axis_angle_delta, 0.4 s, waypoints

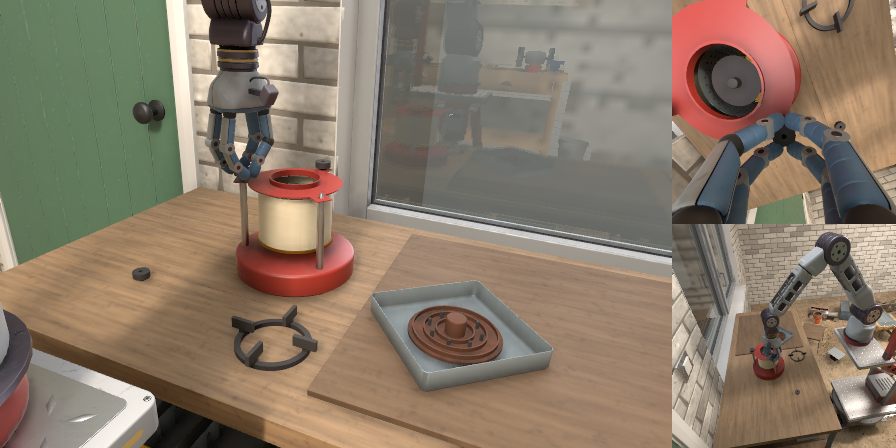R 752 80 185, 1 0 -100, -91 41 0, 0, tips 19 -6 147, 18 8 148, -18 10 147, -18 -9 147. Camera 119 -330 402, 86 33 -39, 38 -93 4

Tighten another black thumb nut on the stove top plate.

position: 0.1 0.0 0.0; rotation: 0.01 0.01 -1.00 56.5; thumb: 0.0 1.1 -0.5; index: 0.0 -1.6 -0.8; middle: 0.0 -1.5 -0.7; ring: 0.0 1.5 -0.7
